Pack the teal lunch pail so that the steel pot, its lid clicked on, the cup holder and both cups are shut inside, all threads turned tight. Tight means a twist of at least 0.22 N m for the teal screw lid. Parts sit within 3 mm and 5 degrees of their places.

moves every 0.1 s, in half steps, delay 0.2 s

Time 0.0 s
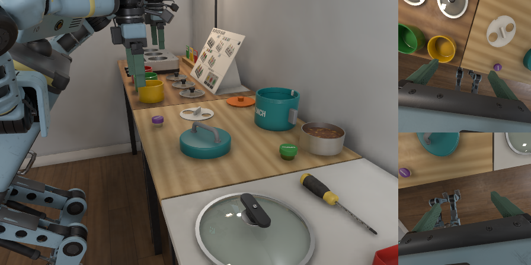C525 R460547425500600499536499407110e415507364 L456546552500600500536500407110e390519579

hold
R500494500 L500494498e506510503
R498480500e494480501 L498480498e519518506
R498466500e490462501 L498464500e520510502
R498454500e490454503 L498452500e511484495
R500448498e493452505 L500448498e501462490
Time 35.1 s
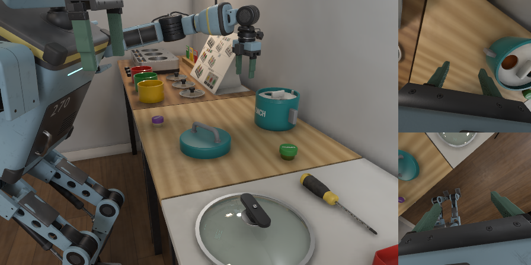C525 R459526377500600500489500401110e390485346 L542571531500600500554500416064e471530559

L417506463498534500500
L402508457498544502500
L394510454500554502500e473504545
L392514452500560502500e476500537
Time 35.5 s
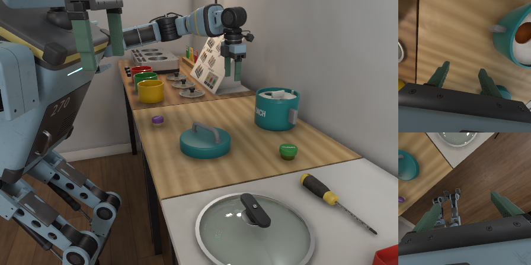C525 R459526377500600500489500401110e390485346 L527573525501600500536500407064e467531569

L392516454498564502500e481504528
L392516454498568502500e486510522
L392516454498568502500e491508513
L394518454498566502500e498506502
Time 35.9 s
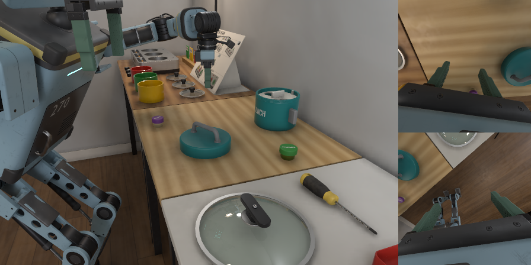C525 R459526377500600500489500401110e390485346 L506575516501600501497501400064e462532578

L394524454498566502500e504508498
L394528454500562502500e509508491
L396530456500556502500
L407540461500546502500
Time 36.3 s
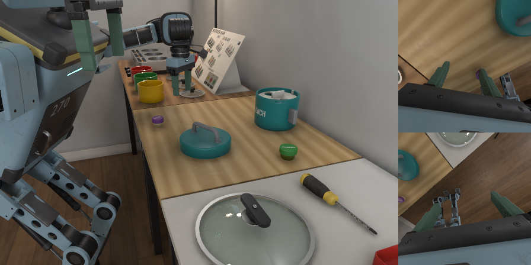C525 R459526377500600500489500401110e390485346 L480580505501600500443501418064e461534579

L419546465498536502500
L449544478498524502500
L481536490500512502500
L496522498
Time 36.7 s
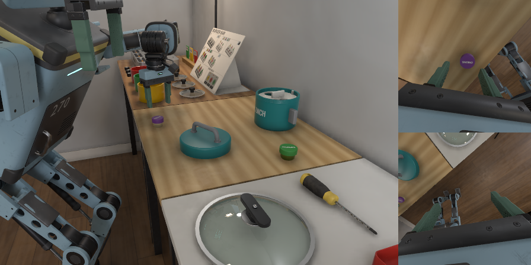C525 R459526377500600500489500401110e390485346 L461589497501600500420501440064e465537574

L500508500
hold
hold
L500512502500500500496
L500524502
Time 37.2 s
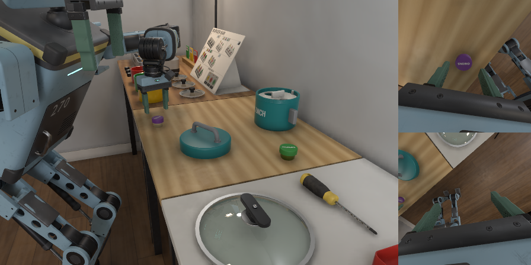C525 R459526377500600500489500401110e390485346 L459593496500600500418500442064e466540573

L500534502
L500538500e500514502
L500532500
L502522500
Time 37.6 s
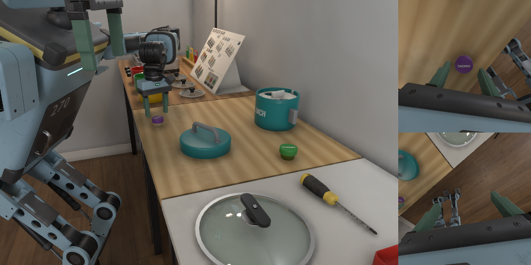C525 R459526377500600500489500401110e390485346 L460598497500600500418500442060e466543573

hold
L500504500
hold
hold
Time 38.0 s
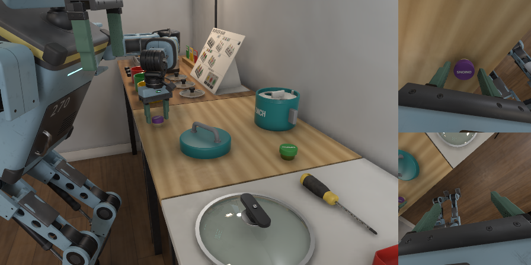C525 R459526377500600500489500401110e390485346 L460603496500600500418500442060e466545573

L500500500500500500478
hold
hold
hold
